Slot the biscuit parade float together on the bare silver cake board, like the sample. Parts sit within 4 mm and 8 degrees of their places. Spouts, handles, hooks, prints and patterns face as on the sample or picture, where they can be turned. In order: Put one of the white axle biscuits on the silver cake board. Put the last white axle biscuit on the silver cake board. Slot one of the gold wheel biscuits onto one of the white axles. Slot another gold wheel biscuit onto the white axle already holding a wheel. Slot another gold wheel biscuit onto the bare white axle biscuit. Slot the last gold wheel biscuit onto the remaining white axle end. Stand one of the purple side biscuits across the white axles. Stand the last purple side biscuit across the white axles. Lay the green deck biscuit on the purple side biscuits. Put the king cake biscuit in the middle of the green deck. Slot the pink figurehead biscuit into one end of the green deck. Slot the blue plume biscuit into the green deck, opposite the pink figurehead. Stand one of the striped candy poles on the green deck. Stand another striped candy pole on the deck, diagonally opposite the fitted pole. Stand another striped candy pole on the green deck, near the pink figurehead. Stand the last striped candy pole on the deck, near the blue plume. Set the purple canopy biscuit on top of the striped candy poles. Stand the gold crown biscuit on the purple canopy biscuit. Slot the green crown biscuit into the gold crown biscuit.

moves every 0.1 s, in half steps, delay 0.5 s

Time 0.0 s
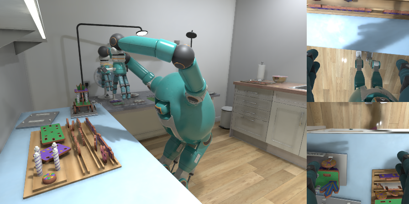C515 R423554551500600500553500415126t500425646i512574647m488574647e446507621 L464545458500600499447500585126t500575645i512426647m488426647e532503433

hold
R500498500 L500502500
R500490500e509482500 Le500494500
R502482501e516466499 L500502500e503488499
R503474499499500502500e518458500 L500502500e503482499
R502470501e518454500 L500506500e504478500
R500466500e521448499 Le505470503
R500462500e522442495 Le505468504
R502460501e524440496 Le505466504
R502458501499500502500e525438494 Le505464507
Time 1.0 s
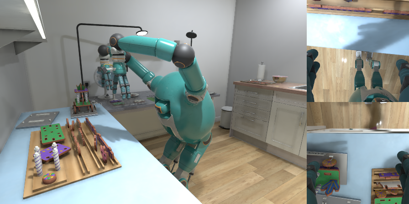C515 R423552551500600500553500415126t500425646i512574647m488574647e447504621 L464545458500600499447500585126t500575645i512426647m488426647e533502433

R499462502e526440493 Le506466512
R500464500e525444490 Le505468513
R500468500e523450489 Le504470515
R498474499e519462489 L500500500e504474515
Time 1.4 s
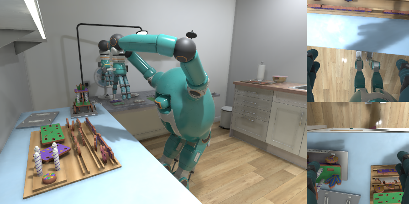C515 R424544551500600500553500415126t500425646i512574647m488574647e452492620 L464545458500600499447501585126t500575645i512426647m488426647e534496433

R498484499501500498500e506480492 Le505482513
R498490499e495498497 L500500500
R496494498e492504498 L500494500
R496506500501500498500e492508498
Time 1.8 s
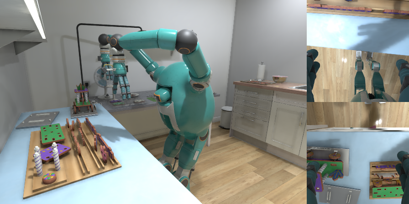C515 R424535551499600500553500415126t500425646i512574647m488574647e458479619 L464545458500600499447501585126t500575645i512426647m488426647e535488435

Re496504500
hold
hold
hold
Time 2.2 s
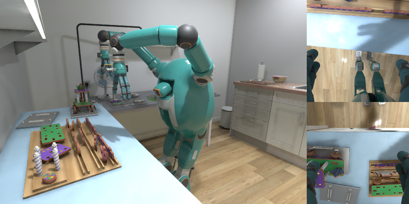C515 R424530551500600500553500415126t500425646i512574647m488574647e460474617 L464545458500600499447500585126t500575645i512426647m488426647e536483438

L518494495
L540488491
L562482486
R503498499 L580478481
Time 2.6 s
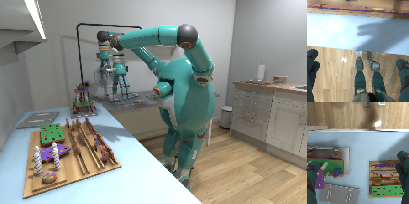C515 R423531551501600500553500415126t500425646i512574647m488574647e458475617 L464545458500600500447500585126t500575645i512426647m488426647e536483439

L592476480
L597474478e598492476
L597474478e595496482
L597476478e596506486
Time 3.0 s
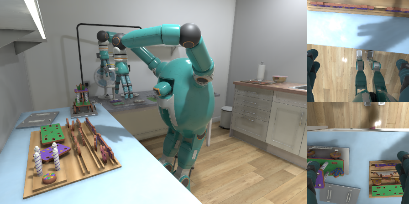C515 R423531551501600500553500415126t500425646i512574647m488574647e458475617 L468544457500600499447500585126t500575645i512426647m488426647e540482437

L598476476
L596476476
L591474477
L583478480
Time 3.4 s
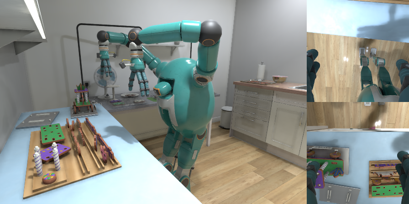C515 R423531551501600500553500415126t500425646i512574647m488574647e458475617 L487539452499600499447500585126t500575645i512426647m488426647e559481431

L564484487
L542490491
L520494496
hold
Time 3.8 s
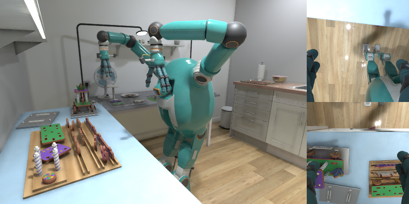C515 R423531551501600500553500415126t500425646i512574647m488574647e458475617 L509534447499600500447500585126t500575645i512426647m488426647e581484428

hold
L498500499
hold
E492497
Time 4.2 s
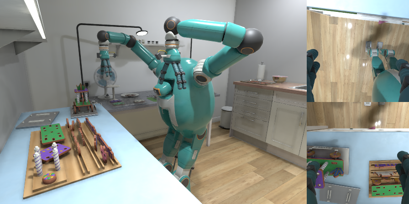C515 R423531551500600500553500415126t500425646i512574647m488574647e458475617 L523531444499600500447500585126t500575645i512426647m488426647e595489428

E468490
E435481
E404472
E386466
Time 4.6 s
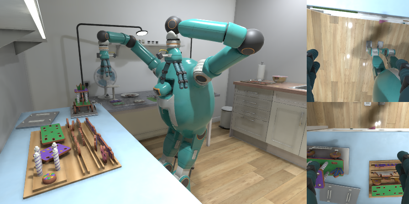C515 R423531551500600500553500415126t500425646i512574647m488574647e458475617 L524530444500600500447500585126t500575645i512426647m488426647e595489428

E386466
E406472
E440482
hold
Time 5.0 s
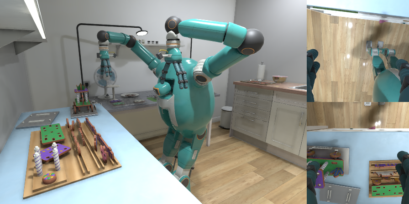C515 R423531551500600500553500415126t500425646i512574647m488574647e458475617 L524530444500600500447500585126t500575645i512426647m488426647e595489428

hold
hold
hold
hold
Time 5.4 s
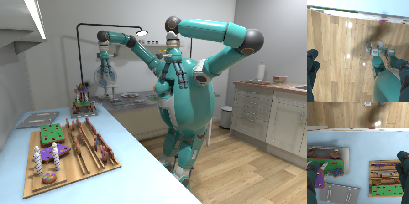C515 R423531551500600500553500415126t500425646i512574647m488574647e458475617 L524530444500600500447500585126t500575645i512426647m488426647e595489428

hold
hold
R499500502
R497498505500502502500
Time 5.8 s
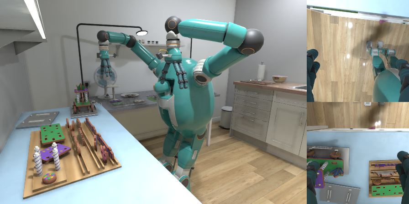C515 R423531551500600500553500415126t500425646i512574647m488574647e458475617 L524530444500600500447500585126t500575645i512426647m488426647e595489428

R496494509500504502500
R496490516500506502500
R493486522501508504500e512492514
R491484529501512506500e516488517
R491482531500514506500e515490521
R491480537500514506500e517492527
R490478542500516506500e518494531
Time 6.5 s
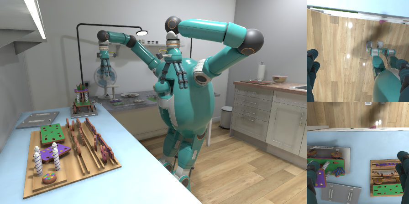C515 R423530552500600500552500414126t500425646i512574647m488574647e459475618 L524530444500600500447500585126t500575645i512426647m488426647e595489428

R489478548500520506500e518496533
R490478552498522507500e522496538
R491480554497522505500e522500540
R493480555495522505500e520502540
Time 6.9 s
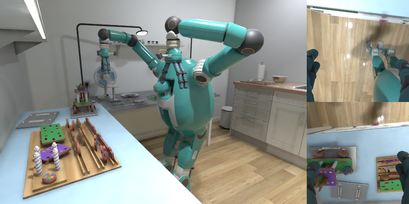C515 R421527558496600501544502410126t500425646i512574647m488574647e461473622 L524530444500600500447500585126t500575645i512426647m488426647e595489428

R494486557495524505500e521506544
R496488559495524503500e521508544
R498494558494524501500e519514545
R499498556492524500500e517520545
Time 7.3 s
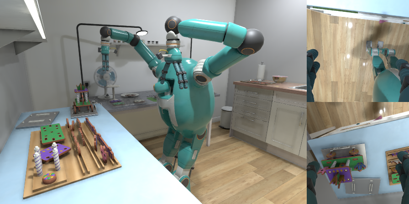C515 R418522568491600500530503405126t500425646i512574647m488574647e466472629 L524531444500600500447500585126t500575645i512426647m488426647e595489428

R500504551491524498500e513524544
R501508547491524498500e508528541
R504512540491522496500e508528539
R504522534492520494500e502534534
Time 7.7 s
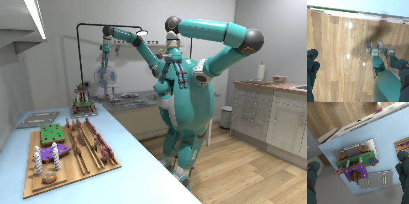C515 R417518580487599498513500401126t500425646i512574647m488574647e470474639 L524530444500600500447500585126t500575645i512426647m488426647e595489428

R504524524490518494500e499536531
R506530515492516492500
R506526509492514492500
R508530500491512490500e484540518
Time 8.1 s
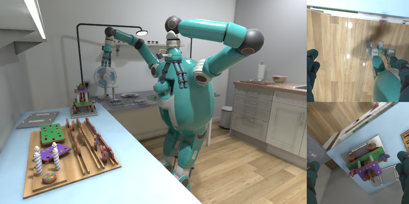C515 R417518592487599493494492400126t500425646i512574647m488574647e474479649 L524530444500600500447500585126t500575645i512426647m488426647e595489428

R508532492493508489500e476542512
R508532484496506491500e472540505
R510532475498504490500e471536499
R511526468498502492500
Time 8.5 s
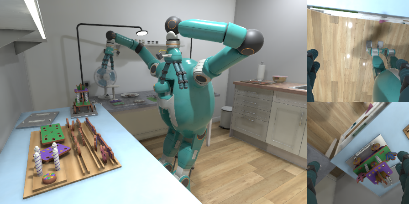C515 R418524598491599488480486403126t500425646i512574647m488574647e473487657 L524530444500600500447500585126t500575645i512426647m488426647e595490428

R512524466500500492500e469526491
R514520464500500494500
R516520457502498493500
R516520457505496495500e465514476
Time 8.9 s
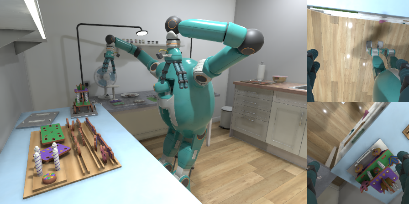C515 R420531596497598483471483406126t500425646i512574647m488574647e469496659 L524530444500600500447500585126t500575645i512426647m488426647e595489428

R515512461505496497500e471504474
R518506463506496499500e473502474
R518506465506496500500e475500473
R517504467506496500500e481496472
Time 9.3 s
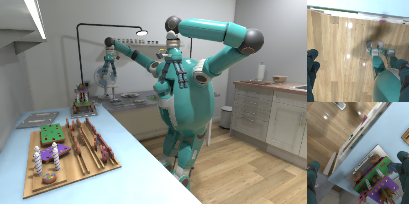C515 R423536589502598482470484406126t500425646i512574647m488574647e462502657 L524530444500600500447500585126t500575645i512426647m488426647e595489428

R515502469507496502500e479492474
R514502472507498502500e482490478
R513500476507498502500e484492477
R514500480507496502500e486490479
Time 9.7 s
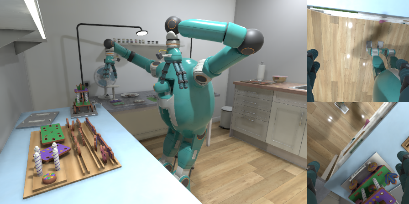C515 R426539580506599487472489405126t500425646i512574647m488574647e455504652 L524531444500600500447500585126t500575645i512426647m488426647e595489428

R512498483507496504500e489490482
R509498485505498505500e492490485
R507500488505500503500e495488487
R506498490
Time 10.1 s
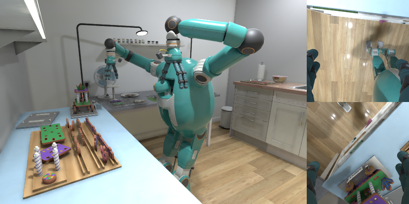C515 R430540574504600492474493404126t500425646i512574647m488574647e450502646 L524530444500600500447500585126t500575645i512426647m488426647e595489428

R504498493502498501500
R503500495502498501500
hold
hold
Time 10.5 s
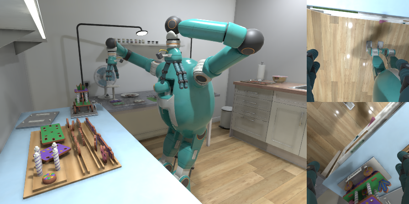C515 R432540570502600497477498403126t500425646i512574647m488574647e448500641 L524530444500600500447500585126t500575645i512426647m488426647e595489428

hold
B501499504
B502496515
B504493530
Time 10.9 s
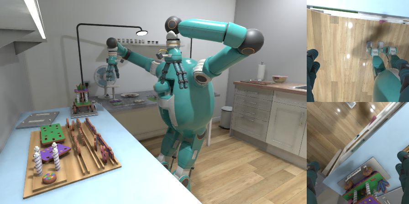C515 R433539568500600500477500403126t500425646i512574647m488574647e447499639 L524530444500600500447500585126t500575645i512426647m488426647e595489428

B507490544
B509488556
B510486565
B511485569
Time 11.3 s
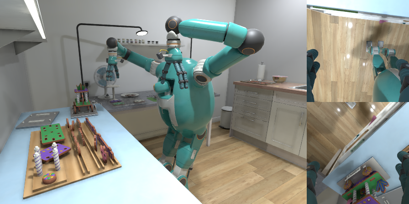C515 R433539567500600500478500402126t500425646i512574647m488574647e446499639 L524530444500600500447500585126t500575645i512426647m488426647e595489428

B511484570
B511484568
B510486563
B509488555
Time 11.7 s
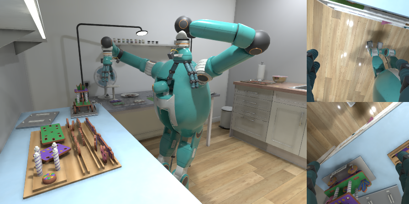C515 R427539552500600500493500400126t500425646i512574647m488574647e431499627 L535530443500600500435500576126t500575645i512426647m488426647e606489437

B507490544
B505493530
B502497515
B500499508
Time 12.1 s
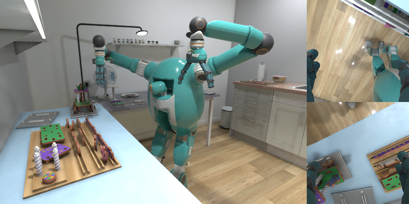C515 R421539529500600500514500401126t500425646i512574647m488574647e410499603 L550530446500600500420500560126t500575645i512426647m488426647e621489454

B500496514
L502500501 B501492529
B501488544
B502485556
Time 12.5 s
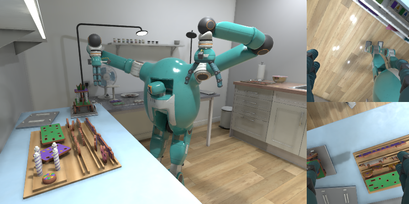C515 R420539516500600500526500403126t500425646i512574647m488574647e399499585 L558530448500600500414500550126t500575645i512426647m488426647e629489467

B502482564
B502481569
B502481570
B503482569
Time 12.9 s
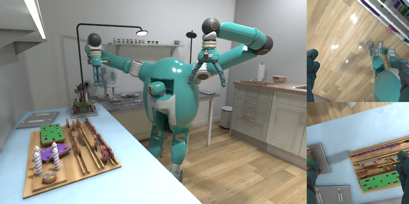C515 R422539510500600500532500405126t500425646i512574647m488574647e396499579 L564530451500600500411500545126t500575645i512426647m488426647e632489473

B503483565
B502485555
B501488544
B501492532
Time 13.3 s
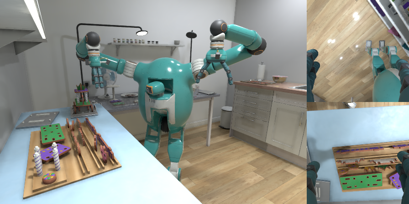C515 R425539492500600500550500413126t500425646i512574647m488574647e388499556 L576530463500600500403500526126t500575645i512426647m488426647e639489497

B500496517
R503500500
hold
hold
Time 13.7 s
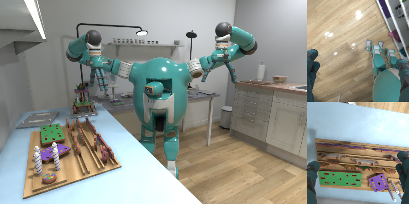C515 R432539476500600500565500424126t500425646i512574647m488574647e383499531 L586530475500600500400500508126t500575645i512426647m488426647e641489521

hold
hold
R506504484t500508500i500492500m500492500
R515508465t500512500i500488500m500488500
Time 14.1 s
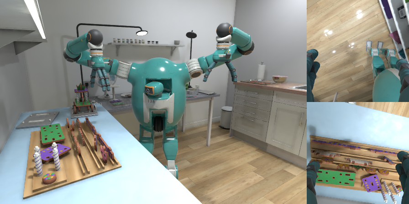C515 R435539472500600500569500427126t500425646i512574647m488574647e383499523 L588530479500600500400500503126t500575645i512426647m488426647e641489529

R524512444t500511500i500489500m500489500
R528516428t500509499i500490499m500490499
R530518422t500507500i500496500m500496500
R531516428t500506500i500496500m500496500
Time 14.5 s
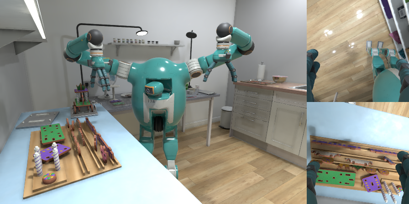C515 R435540471500600500569500427126t500426646i512572647m488572647e383499522 L588530479500600500400500503126t500575645i512426647m488426647e641489529

R524512444t500497500i500498500m500498500
R514508464t500506502i500490501m500490501
R506504481t500501500i500498500m500498500
Rt500509500i500494500m500494500
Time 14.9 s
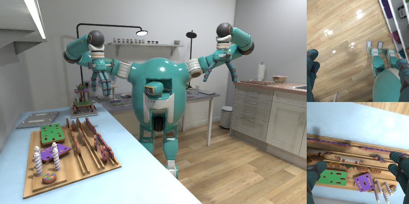C515 R440542459500600501569500427103t500439646i512559647m488559647e388501512 L588531479500600500400500503126t500575645i512426647m488426647e641489529

Rt500500498i500503499m500503499
hold
Rt500500499i500497500m500497500
R496504502500506500500t500510500i500488500m500488500
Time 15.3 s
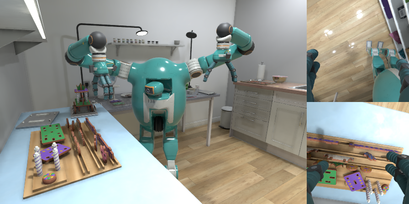C515 R445545448500600501569500427094t500442647i512554647m488554647e395503502 L588530479500600500400500503126t500575645i512426647m488426647e641489529

R492508503500516500500t500513500
R486514503500524500500t500511500i500488500m500488500
R482518502500530500500t500506500i500488500m500488500e488496516
R479522502500534500500t500503500i500488500m500488500e488498516
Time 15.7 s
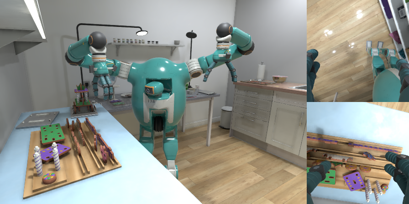C515 R445545448500600500569500427092t500445645i512554647m488554647e395503501 L588530479500600500400500503126t500575645i512426647m488426647e641489529

R478522504500536500500t500504500i500488500m500488500
R478524504500538500500t500510500i500488500m500488500
R478522504500538500500t500512500i500488500m500488500
R479522502500536500500t500512500i500489500m500489500
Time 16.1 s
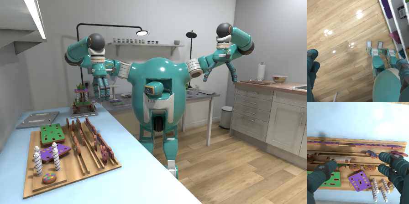C515 R442547448500600500558500419067t500457645i512541647m488541647e394504502 L588530479500600500400500503126t500575645i512426647m488426647e641489529

R478522504500536500500t500512500i500494500m500494500
R478522504500536500500t500512500i500495500m500495500
R479522502500536500500t500503499i500496499m500496499
R479522502500536500500t500510497i500489497m500489497
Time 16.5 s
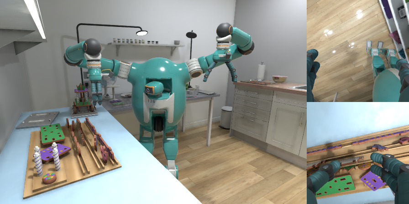C515 R437552449500600500533500406047t500463645i512527647m488527647e391504506 L588531479500600500400500503126t500575645i512426647m488426647e641489529

R478522504500536500500t500501500i500498500m500498500
R479522505500536500500t500509498i500495498m500495498
R478522504500538500500t500499501i500505501m500505501
R479522502499538501500t500500501i500504501m500504501
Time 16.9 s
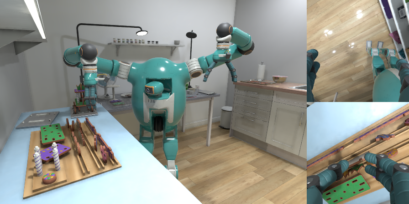C515 R433557450500600500506500400024t500478645i512519647m488519647e389506509 L588530479500600500400500503126t500575645i512426647m488426647e641489529

R479522502499536501500
R478522504500536500500e492498515
R478522504500536500500
R480520504500536500500
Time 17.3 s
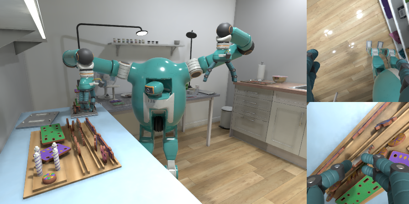C515 R428562451500600500478500403013t500483644i512513645m488513645e386507512 L588530479500600500400500503126t500575645i512426647m488426647e641489529

R479522505500536500500
R478522504499536499500
R479522502499536499500
R479524502500536500500
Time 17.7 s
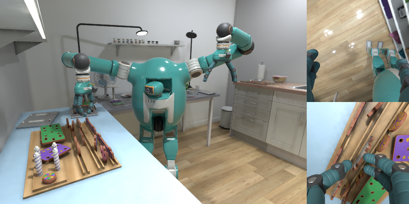C515 R423567451500600500451500413018t500482645i512517646m488517646e384508514 L588530479500600500400500503126t500575645i512426647m488426647e641489529

R479526502500532500500
R483536504500526500500
R490544502500518500500
R496546502
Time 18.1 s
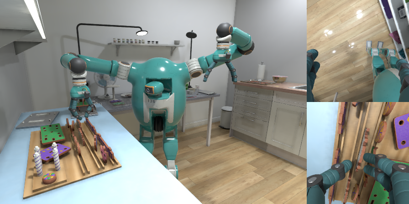C515 R418572452500600500429500430018t500482645i512517647m488517647e383509517 L588530479500600500400500503126t500575645i512426647m488426647e641489529

R500538500
R500522500
R500508500
hold
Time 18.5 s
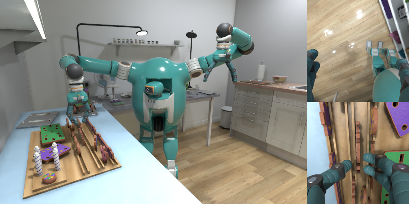C515 R414579453500600500415500448018t500482645i512517647m488517647e381510519 L588530479500600500400500503126t500575645i512426647m488426647e641489529

hold
R501510499500502500500
R504520498
R503524500e504504490
